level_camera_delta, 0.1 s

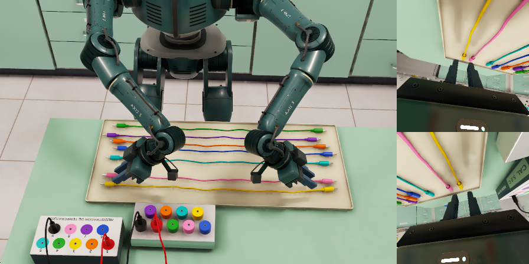R -216 1054 811, -70 71 3, -8 -3 -100, 23. L 298 1055 795, 71 71 0, -2 3 100, 23. Base. Camera 1114, 0 74 68, 100 0 0

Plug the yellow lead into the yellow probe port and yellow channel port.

R508507503504496506500 L518507503504504494500 B500500500
